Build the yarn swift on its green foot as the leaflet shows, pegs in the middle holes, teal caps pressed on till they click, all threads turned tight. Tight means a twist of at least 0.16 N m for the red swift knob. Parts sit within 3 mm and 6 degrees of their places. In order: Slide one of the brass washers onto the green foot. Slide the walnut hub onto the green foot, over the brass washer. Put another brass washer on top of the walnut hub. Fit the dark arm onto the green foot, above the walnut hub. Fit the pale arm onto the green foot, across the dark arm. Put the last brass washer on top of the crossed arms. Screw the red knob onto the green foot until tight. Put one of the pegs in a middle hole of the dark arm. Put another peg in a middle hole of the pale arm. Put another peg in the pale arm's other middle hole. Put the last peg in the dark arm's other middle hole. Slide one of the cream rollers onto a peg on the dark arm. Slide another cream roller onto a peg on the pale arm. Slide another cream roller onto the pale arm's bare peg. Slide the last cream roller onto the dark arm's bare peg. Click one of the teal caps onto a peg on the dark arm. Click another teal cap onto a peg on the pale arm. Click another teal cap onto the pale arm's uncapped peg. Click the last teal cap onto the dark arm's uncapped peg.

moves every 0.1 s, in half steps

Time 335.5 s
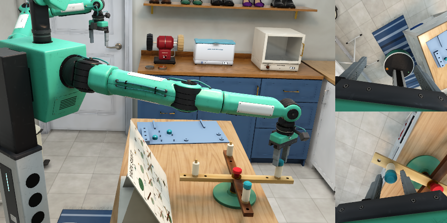C522 R613667543501600501420501440041e524607543 L404601752500600500580500440110e317562744

R503450512
R481450541502496501500
R460470570500492500500
R448496589500492500500
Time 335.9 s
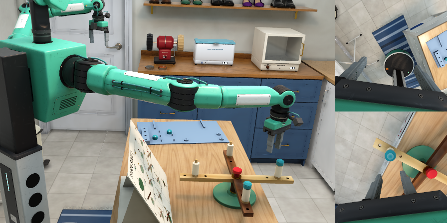C522 R606657554501600501422501437041e520603534 L404601752500600500580500440110e317562744

R446514595500492503500
R444524601500490503500
R446526602502490501500
R444526601502490501500
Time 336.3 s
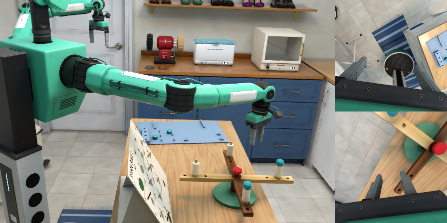C522 R594661575500600501426501432041e517602529 L404601752500600500580500440110e317562744

R444524598502490501500
R444524601502490501500
R444524601502490501500
R444526598500490503500
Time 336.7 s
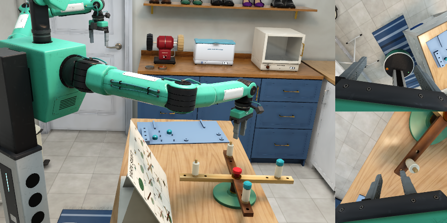C522 R581665596500600501432501427041e518603531 L404601752500600500580500440110e317562744

R442524597500490503500e508496513
R440524595502492501500e511494518
R437522593502492501500
R434522590502490501500
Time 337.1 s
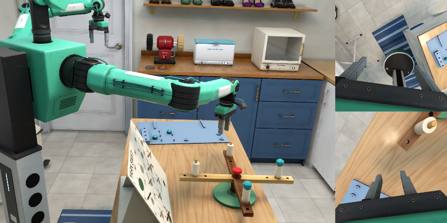C522 R567669616500600501437501423041e521604537 L404601752500600500580500440110e317562744

R434522590500490500500
R435524589500490500500
R431524588502490501500
R429522587502490501500
